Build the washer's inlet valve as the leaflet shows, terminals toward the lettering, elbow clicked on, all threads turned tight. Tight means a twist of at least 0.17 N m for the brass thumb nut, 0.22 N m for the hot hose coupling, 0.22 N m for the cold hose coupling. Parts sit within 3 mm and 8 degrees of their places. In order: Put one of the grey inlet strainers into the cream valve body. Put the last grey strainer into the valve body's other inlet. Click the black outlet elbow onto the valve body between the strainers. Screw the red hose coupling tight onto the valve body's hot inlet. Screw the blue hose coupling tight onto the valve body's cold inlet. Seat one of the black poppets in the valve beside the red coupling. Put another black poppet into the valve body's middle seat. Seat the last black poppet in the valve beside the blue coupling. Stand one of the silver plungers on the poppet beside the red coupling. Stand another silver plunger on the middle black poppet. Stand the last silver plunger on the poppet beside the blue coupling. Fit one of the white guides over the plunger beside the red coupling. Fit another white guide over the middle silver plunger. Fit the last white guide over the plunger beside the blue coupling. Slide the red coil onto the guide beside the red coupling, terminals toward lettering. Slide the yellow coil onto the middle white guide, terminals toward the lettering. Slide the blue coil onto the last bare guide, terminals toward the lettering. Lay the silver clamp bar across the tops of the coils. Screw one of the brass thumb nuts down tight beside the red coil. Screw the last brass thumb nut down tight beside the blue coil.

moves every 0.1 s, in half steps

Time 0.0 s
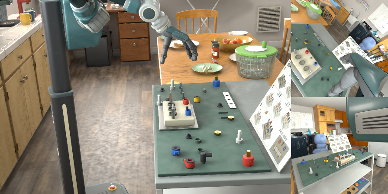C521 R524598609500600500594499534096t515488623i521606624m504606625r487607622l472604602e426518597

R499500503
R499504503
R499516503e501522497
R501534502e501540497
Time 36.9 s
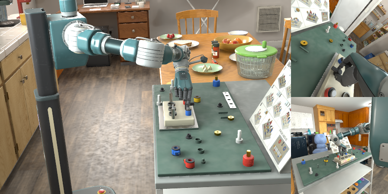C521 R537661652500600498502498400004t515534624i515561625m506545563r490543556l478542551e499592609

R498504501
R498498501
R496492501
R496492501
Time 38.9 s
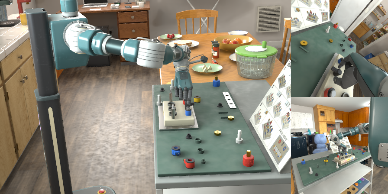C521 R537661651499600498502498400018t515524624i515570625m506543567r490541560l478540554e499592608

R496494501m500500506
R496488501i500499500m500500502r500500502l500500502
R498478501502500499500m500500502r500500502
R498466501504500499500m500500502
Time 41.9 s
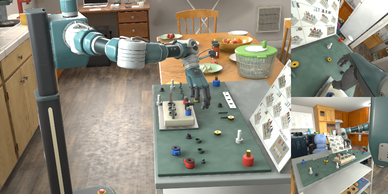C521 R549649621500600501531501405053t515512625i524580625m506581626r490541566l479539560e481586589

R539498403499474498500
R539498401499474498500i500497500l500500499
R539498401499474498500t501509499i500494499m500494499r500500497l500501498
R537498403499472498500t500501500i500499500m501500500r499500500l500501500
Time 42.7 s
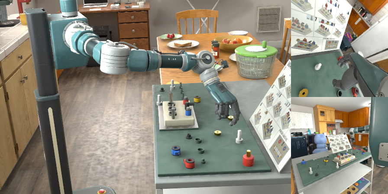C521 R566649579500600501565501424048t515516624i524578625m506578625r490540566l478539560e468587581

R539498403499474498500
R540500405501474497500
R537504408501474497500
R531518421499478496500e548506527
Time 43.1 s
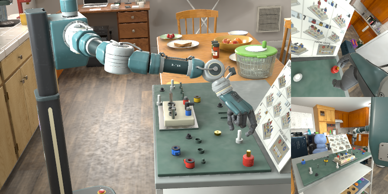C521 R575649558499600501578501437048t515516624i524579625m506578625r490540566l478539560e473587583

R525532440499482496500e553512534
R516530467499490496500
R506522487
hold
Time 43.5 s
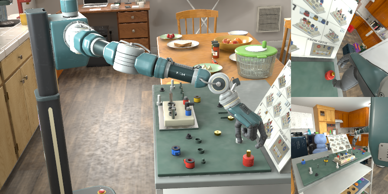C521 R579656549501600501583500444048t515516624i524579625m506578625r490540566l478539560e480589588

R497502503
hold
hold
hold
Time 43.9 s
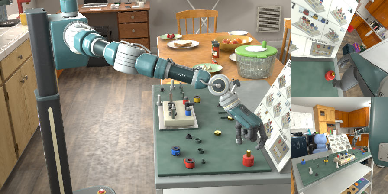C521 R579656549501600501583499444048t515516624i524579625m506578625r490540566l478539560e480590588

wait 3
R493496505
R494496506
hold
R495496504
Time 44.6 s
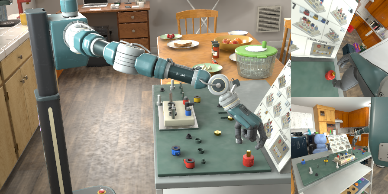C521 R579656549501600501583499444048t515516624i524579625m506578625r490540566l478539560e480590588

hold
hold
R495510504500498500500
R496522506
R496532506
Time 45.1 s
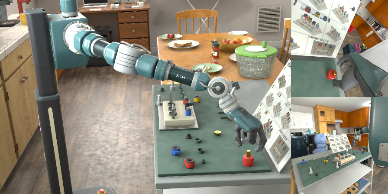C521 R579659550501600501583500445048t515516624i524579625m506578625r490540566l478539560e480591588

R496532506
R495532504
R494530502
R495526504
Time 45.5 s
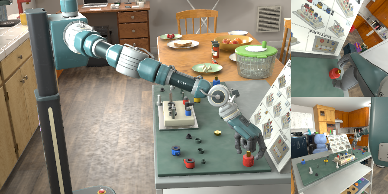C521 R579667549501600501583500445048t515516624i524579625m506578625r490540566l478539560e482594590

R495522504
R495514504
R495508504
R495502504
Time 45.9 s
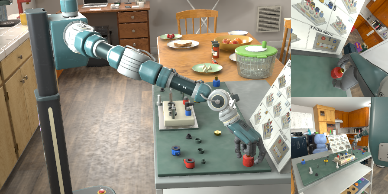C521 R579670550501600501583500444048t515516624i524579625m506578625r490540566l478539560e483596592

hold
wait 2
Rt500506500i500495500m500495500
hold
Ri500495500m500495500
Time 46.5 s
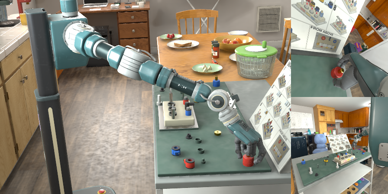C521 R579670549501600501583500444040t515519625i524575625m506575625r490540566l478539560e484596592

Rt500504500i500495500m500495500
Rt500504500i500495500m500495500
Rt500504500i500495500m500495500
Rt500505500i500495500m500495500
